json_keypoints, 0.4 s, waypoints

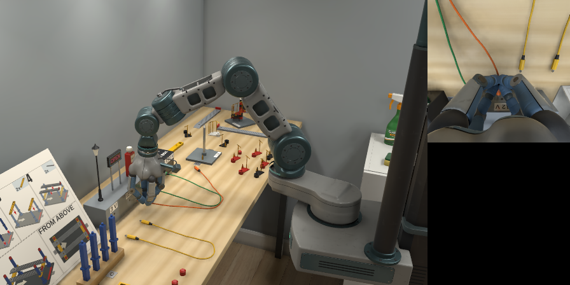R 623 55 53, 6 -1 -100, 80 59 4, 3, tips 0 -9 160, 9 0 160, 0 13 156, -14 0 157. Base. Camera 145 1154 780, 22 -89 -41, -97 -25 2
{"arm": {"points": [616.4, 56.4, 172.7, 614.0, 47.9, 52.5, 632.6, 61.6, 53.4], "thumb": [0.0, -8.6, 159.6], "index": [9.1, 0.0, 159.7], "middle": [0.0, 13.4, 156.2], "ring": [-13.7, 0.0, 156.6]}, "base": [0.0, 0.0, 0.000]}

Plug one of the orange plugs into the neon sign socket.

{"arm": {"points": [618.6, 62.2, 168.3, 616.5, 55.5, 48.0, 632.4, 67.5, 48.8], "thumb": [0.0, 20.3, 139.7], "index": [-29.8, 0.0, 128.8], "middle": [0.0, -17.6, 134.1], "ring": [18.2, 0.0, 134.4]}, "base": [0.1, 0.0, 0.000]}
